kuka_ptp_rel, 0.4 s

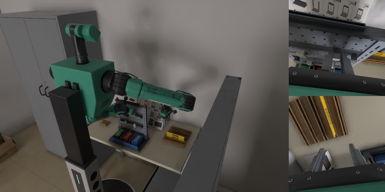R joints 55 57 -90 98 61 -63 -34, 511 -351 186, 5 -2 -100, -99 12 -5, 59. L joints 0 -2 -68 110 -48 -87 59, 376 -113 296, 79 -1 -61, -2 -100 0, 19. Torso joints 923. Base. Camera -706 -856 1149, 76 44 -48, 49 -87 -4

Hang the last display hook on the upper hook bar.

L: PTP_REL {A1 0.34, A2 -2.60, A3 3.19, A4 -0.24, A5 5.37, A6 -3.74, A7 -5.25}
L: GRIP(0.0)
